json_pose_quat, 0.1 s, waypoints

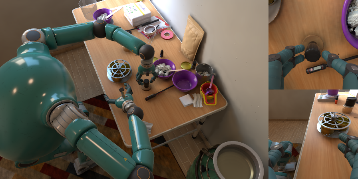R 353 -82 102, 4 90 -43, 100 -4 -1, 103, tips 0 -61 145, 12 60 147, -12 60 147. L 538 -87 59, 0 1 -100, 90 -44 -1, 35, tips 0 26 145, 12 -26 147, -12 -26 146. Base. Camera 163 -665 1030, 25 49 -84, 85 -52 -5
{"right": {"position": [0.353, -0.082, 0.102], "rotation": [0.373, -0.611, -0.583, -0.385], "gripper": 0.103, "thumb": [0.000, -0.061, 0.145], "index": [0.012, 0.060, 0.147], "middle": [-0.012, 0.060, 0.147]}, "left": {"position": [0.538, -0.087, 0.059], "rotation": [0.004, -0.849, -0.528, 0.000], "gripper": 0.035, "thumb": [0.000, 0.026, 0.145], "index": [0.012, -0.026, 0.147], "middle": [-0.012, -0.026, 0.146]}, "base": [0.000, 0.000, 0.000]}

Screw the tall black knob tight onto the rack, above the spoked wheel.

{"right": {"gripper": 0.104, "thumb": [0.000, -0.061, 0.146]}, "left": {"position": [0.538, -0.087, 0.054], "rotation": [0.003, -0.849, -0.528, -0.001], "gripper": 0.024, "thumb": [0.000, 0.022, 0.145], "index": [0.012, -0.022, 0.147], "middle": [-0.012, -0.023, 0.146]}}
